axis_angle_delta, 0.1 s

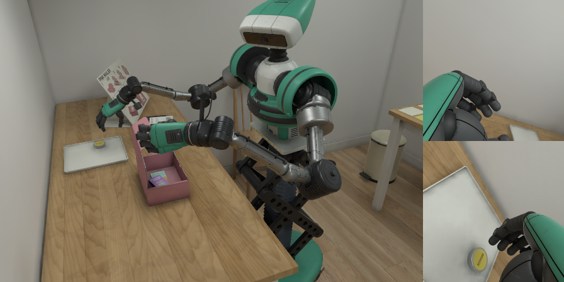R 643 -339 970, 8 -34 -94, 99 15 3, 57, tips 14 11 125, 21 83 126, 4 83 125, -13 83 122, -27 87 110. L 557 243 1212, 16 -95 -26, -99 -16 -1, 32, tips 15 -23 124, 21 -70 125, 4 -70 125, -13 -70 121, -27 -73 109. Base. Camera 685 1074 1605, -30 -83 -47, -94 35 -2

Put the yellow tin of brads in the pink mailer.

right position: 4.6 -2.0 -0.2; rotation: -0.09 -0.29 0.95 2.4; gripper: 6.8; thumb: 0.1 -0.6 0.0; index: 0.0 0.6 0.0; middle: 0.0 0.6 0.0; ring: 0.0 0.6 0.0; little: 0.0 0.4 -0.1
left position: 0.0 0.0 0.0; thumb: 0.0 0.0 0.0; index: 0.0 0.0 0.0; middle: 0.0 0.0 0.0; ring: 0.0 0.0 0.0; little: 0.0 0.0 0.0
base: 0.0 0.0 0.0
